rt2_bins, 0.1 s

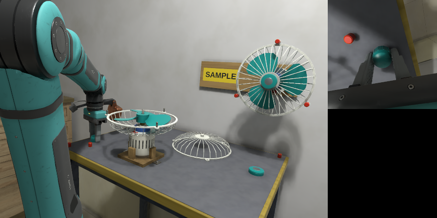R 345 248 866, 0 0 -100, 15 99 0, 32. Camera -216 -491 1185, 80 56 -20, 58 -81 6

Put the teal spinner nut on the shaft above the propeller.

0 128 128 133 128 128 129 195
